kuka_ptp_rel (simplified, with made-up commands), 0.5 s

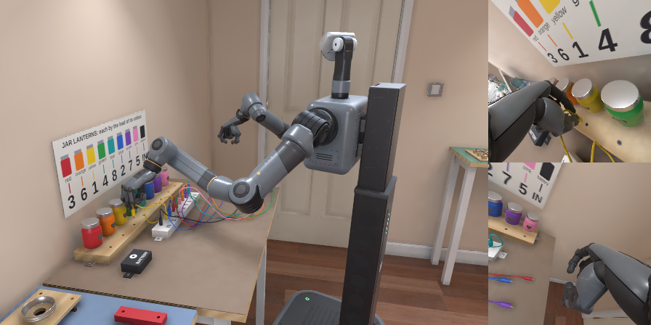R joints 46 26 -44 120 22 -109 66, 535 -23 208, 0 0 -100, 100 -6 0, 8, tips 17 29 107, 25 63 109, 6 44 75, -13 40 66. L joints 21 44 -9 90 6 -98 79, 581 513 101, 2 5 -100, -28 -96 -5, 0, tips 24 -41 122, 25 -59 123, 6 -35 75, -12 -33 68. Torso joints 633. Base. Camera -283 1255 617, 48 -82 -31, -86 -50 1

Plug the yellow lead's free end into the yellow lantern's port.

L: PTP_REL {A1 -3.13, A2 -1.08, A3 -0.61, A4 1.51, A5 -3.27, A6 3.77, A7 3.55}
